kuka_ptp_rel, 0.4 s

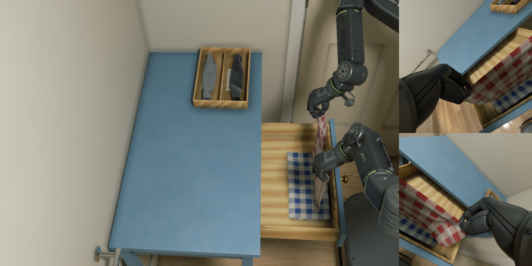R joints 114 38 -121 135 -119 71 -74, 411 -105 941, -13 1 -99, 99 -5 -13, 0, tips 14 38 103, 18 48 106, 3 45 105, -11 41 102, -24 43 92. L joints 113 43 -120 137 60 -71 101, 406 117 941, -13 0 -99, -99 -1 13, 0, tips 13 -38 102, 17 -48 105, 3 -47 104, -11 -43 102, -23 -45 92. Torso joints 694. Base. Camera 628 892 2154, 11 -60 -79, -99 -9 -8

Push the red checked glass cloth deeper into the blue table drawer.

R: PTP_REL {A1 -1.22, A2 -0.28, A3 -0.61, A4 -1.01, A5 -2.05, A6 -0.48, A7 0.25}
L: PTP_REL {A1 -1.76, A2 -0.51, A3 -0.65, A4 -1.21, A5 -2.51, A6 0.48, A7 0.38}
